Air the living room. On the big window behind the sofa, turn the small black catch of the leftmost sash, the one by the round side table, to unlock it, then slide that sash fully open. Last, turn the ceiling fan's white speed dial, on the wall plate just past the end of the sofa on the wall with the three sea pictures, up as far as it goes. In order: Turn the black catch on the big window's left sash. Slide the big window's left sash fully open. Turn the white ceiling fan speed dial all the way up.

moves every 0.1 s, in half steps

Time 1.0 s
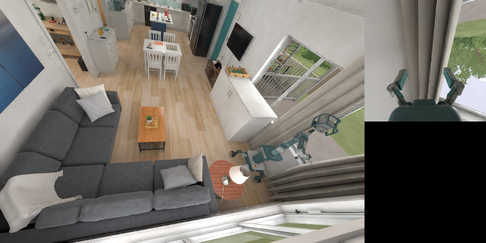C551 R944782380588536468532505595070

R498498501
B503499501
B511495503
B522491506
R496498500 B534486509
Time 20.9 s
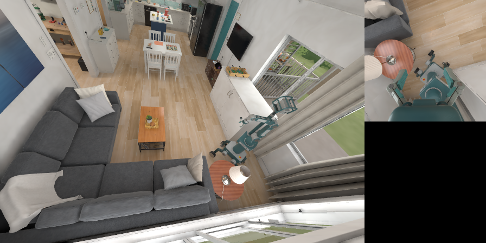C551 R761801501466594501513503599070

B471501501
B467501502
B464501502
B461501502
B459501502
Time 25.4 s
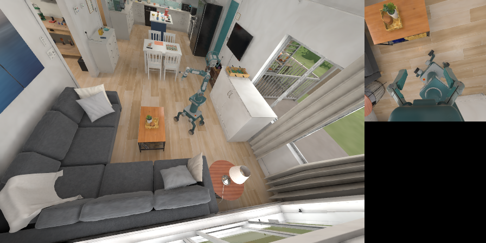C551 R555801718466594498503504600070

B452501503
B455501502
B458501502
B461501502
B465501502
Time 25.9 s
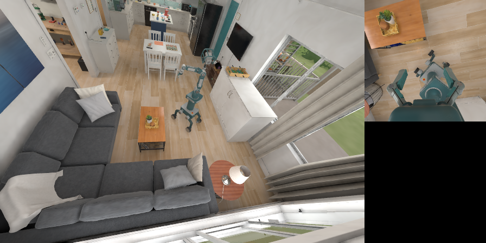C551 R539801733466594497502504600070

B468501501
B471501501
B474501501
B477501501
B481501501
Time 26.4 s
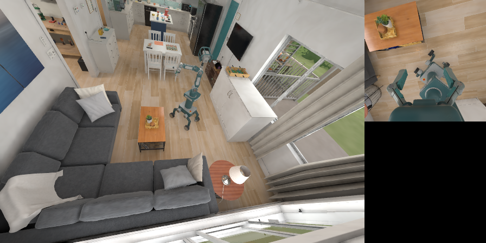C551 R528801743466594497501504600070

B485500501
B488500501
B491500500
B495500500
B498500501
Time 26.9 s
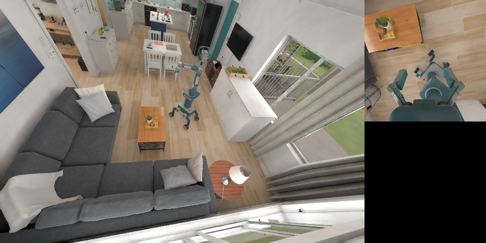C551 R525801746466594497501504600070

B496500502
B490500503
B483500505
B477500507
B471499509
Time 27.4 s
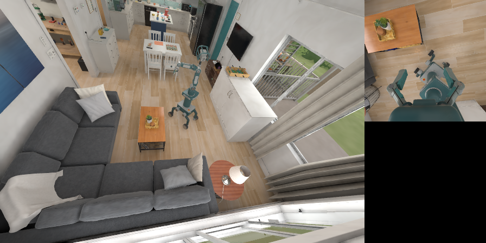C551 R519801749466594497499503600070

B465499512
B459499514
B454499515
B449499516
B444498518
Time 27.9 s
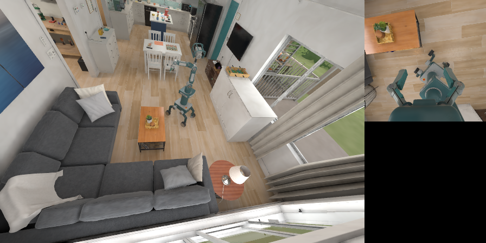C551 R501801759466594495494503600070

B440498519
B437498520
B434498522
B431498523
B430498523
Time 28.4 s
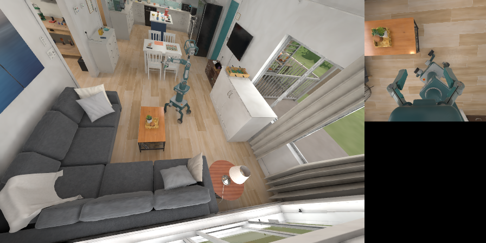C551 R474801772467594492486503599070

B428498523
B427498523
B426497524
B427497524
B427497524
